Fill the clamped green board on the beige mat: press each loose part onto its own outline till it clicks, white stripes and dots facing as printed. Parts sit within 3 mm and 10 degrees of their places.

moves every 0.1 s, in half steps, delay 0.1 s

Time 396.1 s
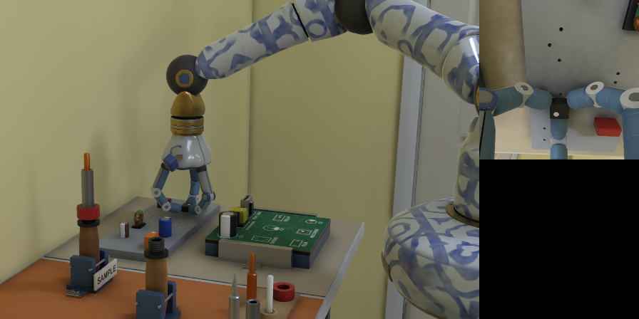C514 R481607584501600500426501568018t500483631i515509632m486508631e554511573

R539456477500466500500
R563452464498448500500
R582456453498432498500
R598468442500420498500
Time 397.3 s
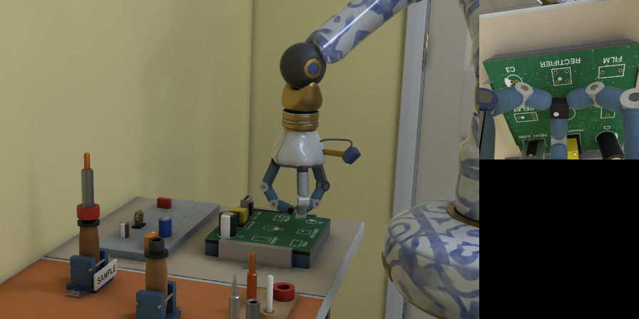C514 R531600555500600500422500437018t500483631i515509632m485508631e593490575

R512520492
R502510498
R500502500500500500500
Ri484490488
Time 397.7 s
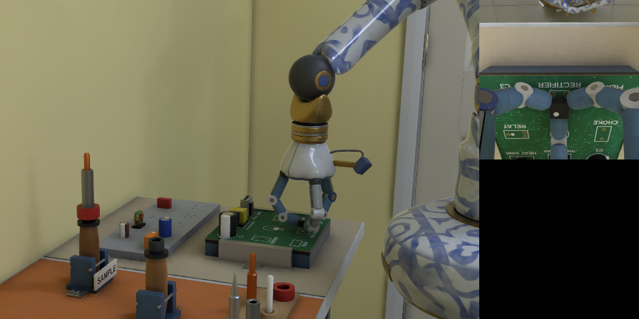C514 R533603554501600500428500431018t500483631i515509632m485508631e594492576

hold
R500502500
R500506500500500496500
R502510500502498492500
R502512500
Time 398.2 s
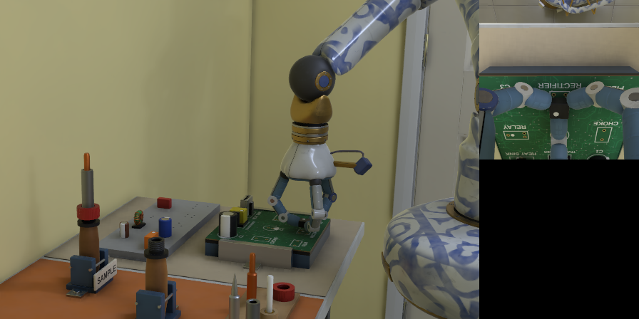C514 R533604554502600500428501431018t500483631i515509632m486508631e594492576

R500510500
R500508500
hold
hold
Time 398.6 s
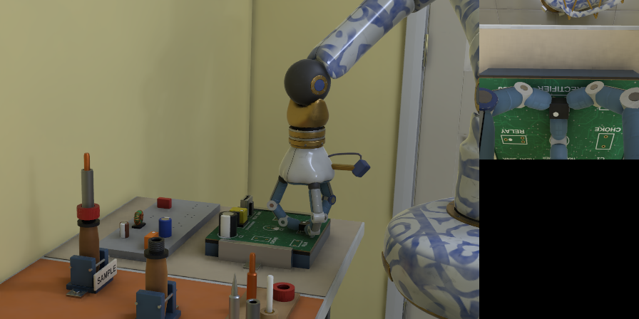C514 R534605554504600501428503430018t500482631i516508631m486508631e591493576

hold
R502502500
R500500500
R500498500
R498498500
hold
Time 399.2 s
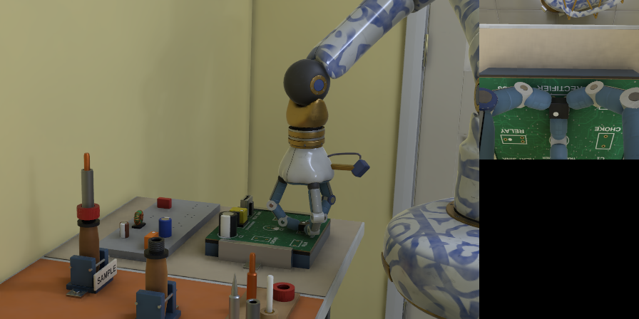C514 R533605554504600501428503430018t500482631i516508632m486508631e591493576

hold
hold
R500502500
R500504500
R500506500
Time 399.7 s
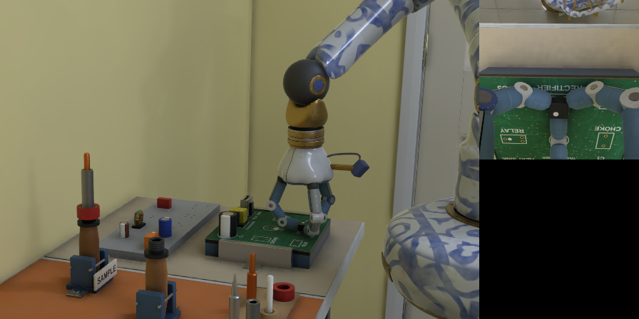C514 R533605554504600501428503430018t500482631i516508632m486508631e591493576

hold
R500502500
Rt500511493i485490488m514492490
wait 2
Rt500506497i492494495m507496496
R500500500t500500499i499500500m501500500
Rt500499500i501500500m499500500
R500498500t500498500i501501500m498501500
Rt500498500i502501500m498501500
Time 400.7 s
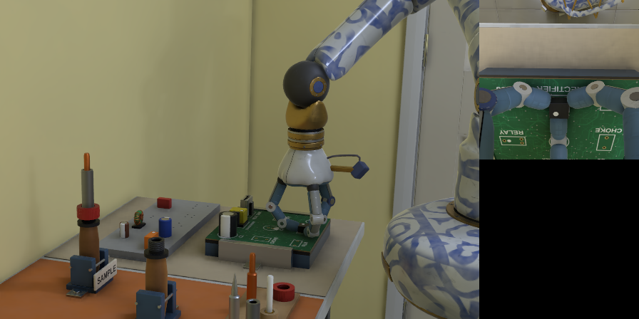C514 R533606554504600501428503430021t500481631i517509632m485508631e591493577

R500494500t500497500i502501500m498502500
R500472500i502501500
R500448500i501501500m498502500
R500436500t500499501m498501501
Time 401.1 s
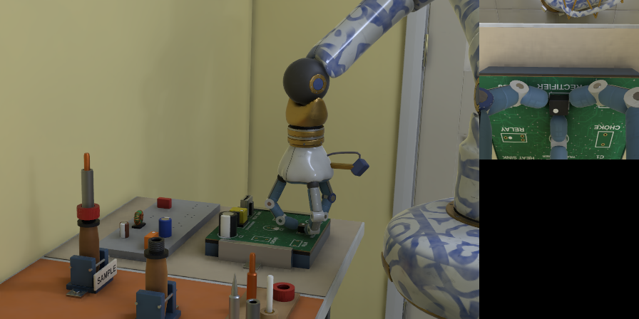C514 R533602554504600501428503430026t500478632i519510632m483510631e593490575

R500440500i501501500m498501501
R500454500
R498470500
R500484500
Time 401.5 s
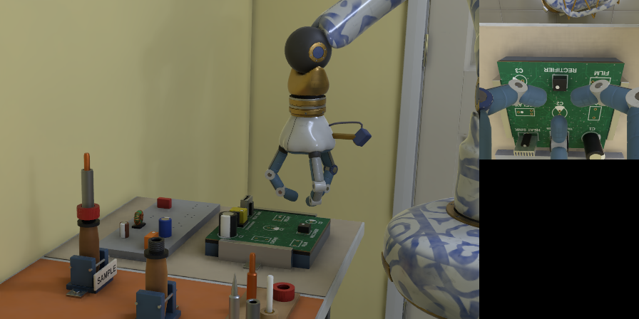C514 R533590554504600501428503430029t500477633i520511632m481511632e598485571

hold
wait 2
Rt500499501i500501501m499501501
Rt500493506i506504506m493504506
Rt500477514i522513515m478513515
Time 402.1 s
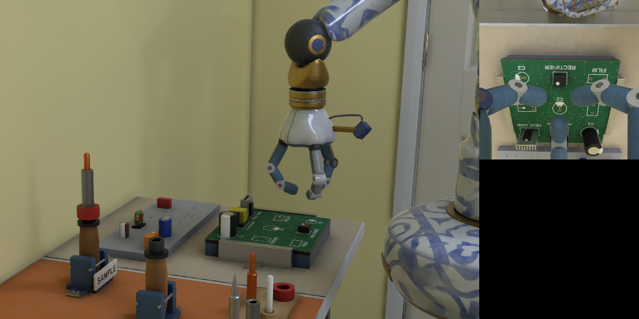C514 R533589554504600501428504430030t500477633i520511633m480511633e598485571

Rt500455515i536521515m464521515
Rt500454508i543525508m458525508
Rt500464500i532519500m468518500
Rt500482497
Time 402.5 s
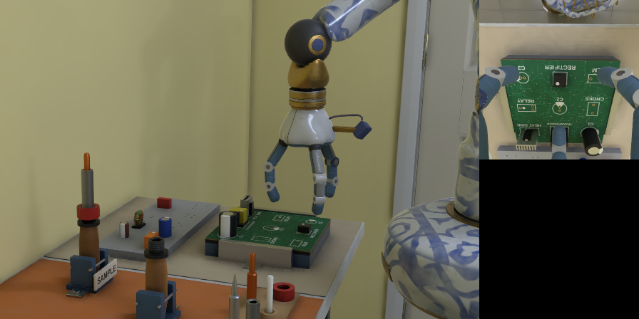C514 R533589554504600501428504430123t500430649i560535649m440535649e598485571

hold
hold
R490500500t500505500i498499500m502499500
R480500501t500512500i493496500m507496500
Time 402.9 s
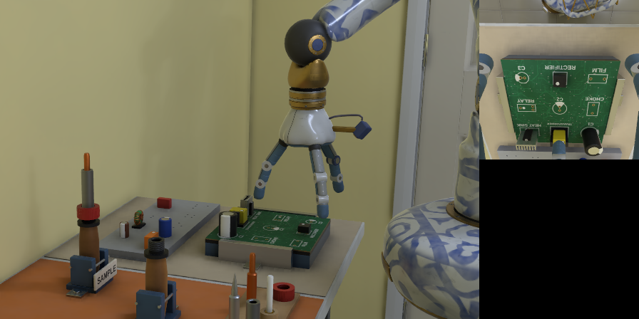C514 R533589554504600501428504430142t500418647i571541647m429540647e597485571

R464500501t500512500i490494500m510495500
R450500504500500502500t500510499i491494499m509495499
R436500502t500506499i491495499m509495499
R426500503t500505500i490494500m509495500
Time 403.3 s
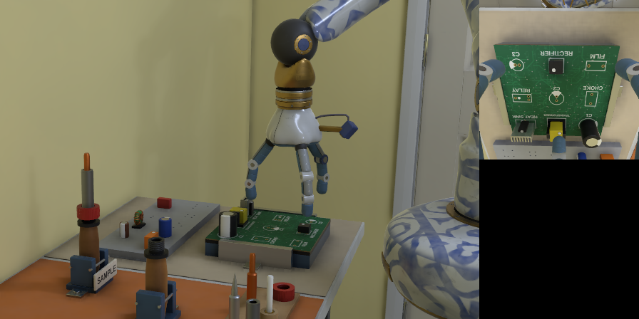C514 R525589554504600500428503430120t500433647i560534647m440534647e589488573

R414500503500500502500t500504500i489494500m510494500
R410500503t500505500i489494500m510494500
R406500503500502504500t500507500i490494500m510494500
R404500506t500508500i489494500m510494500
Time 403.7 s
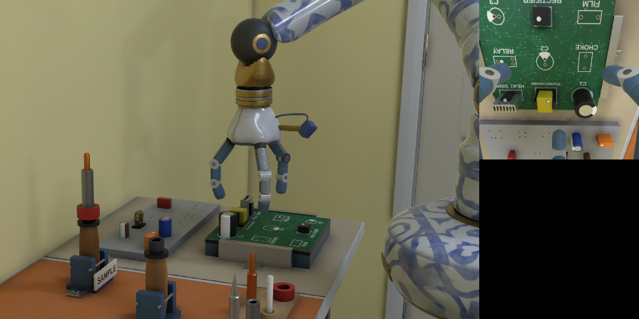C514 R507589555504600500428503430098t500439647i547527646m452528647e574494573

R406500505t500508500i489494500m510494500
R412500503500500504500t500508500i490494500m510494500
R418500503t500508500i490494500m510494500
R426500503t500509500i490494500m511494500
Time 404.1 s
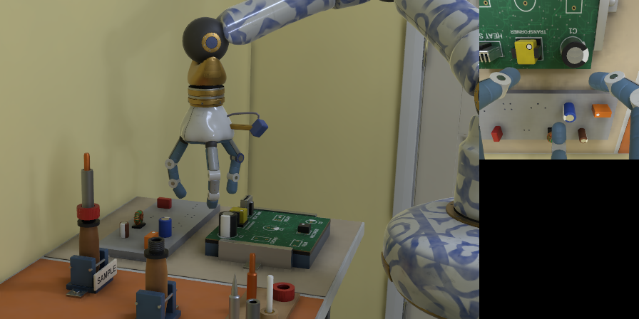C514 R487590555502600500428501431073t500449647i535520647m464521647e560501571

R440502502t500512500i490494500m511494500
R454504502t500512500i491495500m510494500
R470510503t500512500i496497500m505497500
R484516501500500502500t500512500i497498500m504498500
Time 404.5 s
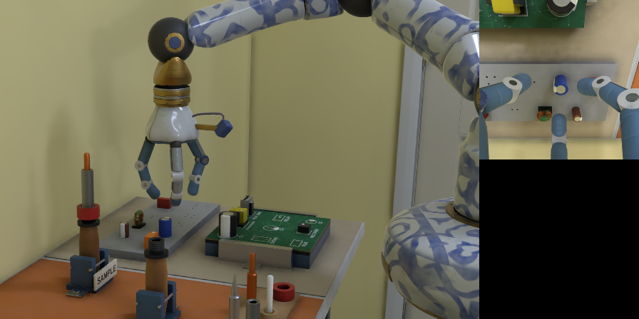C514 R476590556502600500428501431049t500461647i525515647m474515647e553505569

R494518500t500503500
R500518500t500505499i490495497m510495497
R500520500t500502500i499500500m501500500
R500520500t500505500
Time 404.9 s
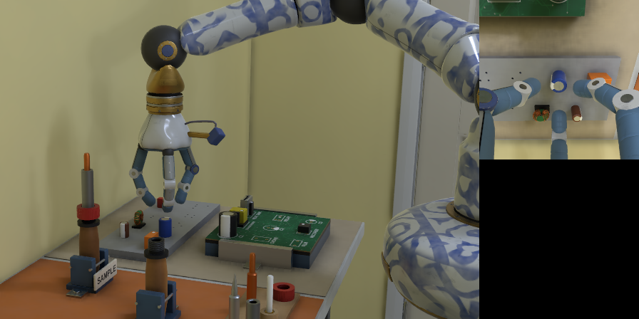C514 R474594556501600500428500431033t500470646i519511646m481511646e550508569

R500514500t500501500i501500500m499500500
R502508500t500509497i490494495m510494495
R500504500t500502500i501501500m498500500
hold
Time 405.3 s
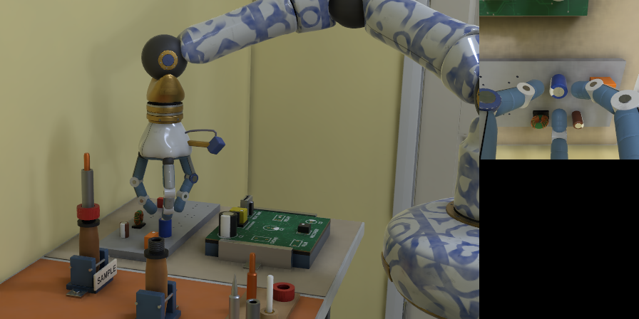C514 R474597556501600500428500431023t500477645i516509644m484509644e550509569

R500500500m493504503
hold
R500502502t500502501i499499501m502499501
R500512500t500504500i497498500m504498500
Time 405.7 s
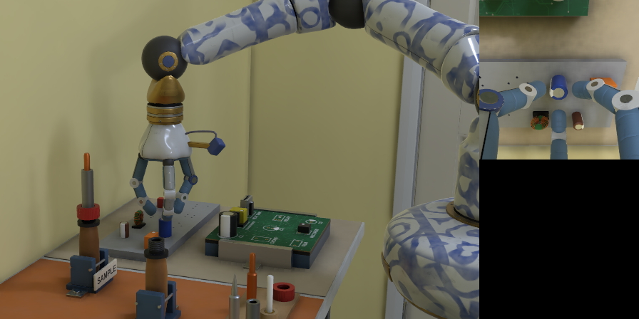C514 R474597556501600500428500431033t500475646i521513646m478512647e550509569

R500522500t500505500m505497500
R502524500t500506500i496497500m505497500
R502520500t500505500i496498500m505497500
R500510500t500505500i496498501m505497500
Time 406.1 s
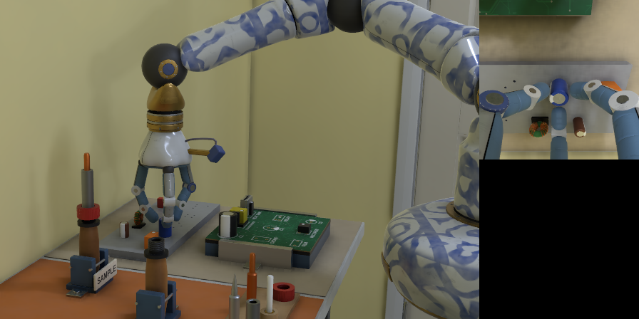C514 R474601556501600500428500431024t500481647i518511646m483510647e549511569

Rt500505500i496498500m505497500
R500500500t500507497i492495496m510495495
Rt500521488i474485482m527485481
R502492500t500530479i464479468m537479466
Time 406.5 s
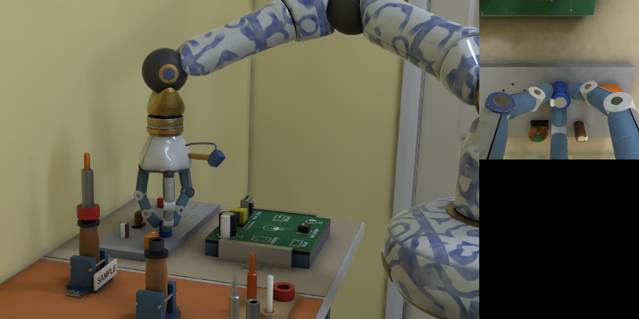C514 R474602556501600500428500431017t500484647i515509647m486508647e549512569

R504480500500504502500t500527482i466481472m534480471
R518464499500518502500
R534456501500534500500
R554450502500554498500
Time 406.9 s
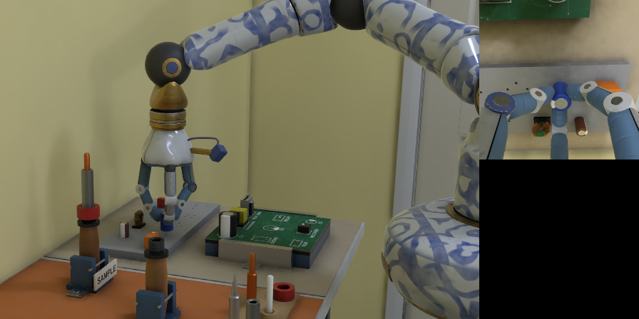C514 R477597556500600500422500437014t500486646i515508646m487508646e554506570

R568452501500570498500t500529480i463479467m537478466
R582464503500584500500t500532476i460478461m540477460
R590476505498592500500t500535473i458476456m542475454
R594490505498596498500t500534473
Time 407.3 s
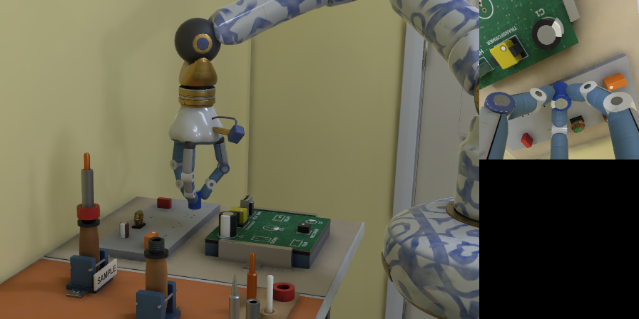C514 R492589557500600501401500485014t500487645i515509646m487508646e567492569

R592500503498594498500
R588510503498588498500
R580520503498580498500e537454471
R562528504500564498500e519470477
